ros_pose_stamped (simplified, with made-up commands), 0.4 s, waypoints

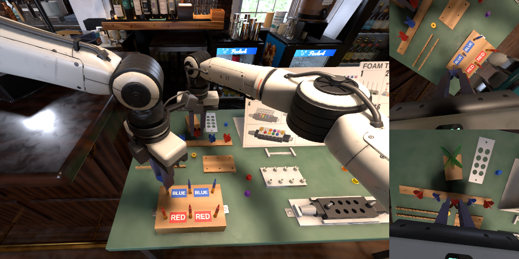R 586 0 920, 0 0 -100, 6 -100 0, 24. L 352 81 987, 0 0 -100, -67 -75 0, 24. Base. Camera 152 2 1350, 72 1 -69, 2 -100 0
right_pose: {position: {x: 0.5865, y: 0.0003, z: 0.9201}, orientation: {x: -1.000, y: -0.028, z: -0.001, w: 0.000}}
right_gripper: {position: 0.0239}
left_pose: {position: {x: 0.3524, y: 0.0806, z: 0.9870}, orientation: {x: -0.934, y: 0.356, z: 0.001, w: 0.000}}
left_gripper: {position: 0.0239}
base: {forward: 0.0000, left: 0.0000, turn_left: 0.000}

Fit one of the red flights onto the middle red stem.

right_pose: {position: {x: 0.5865, y: 0.0002, z: 0.9200}, orientation: {x: -1.000, y: -0.028, z: -0.002, w: 0.001}}
right_gripper: {position: 0.0004}
left_pose: {position: {x: 0.3526, y: 0.0805, z: 0.9872}, orientation: {x: -0.934, y: 0.358, z: 0.001, w: 0.000}}
left_gripper: {position: 0.0359}
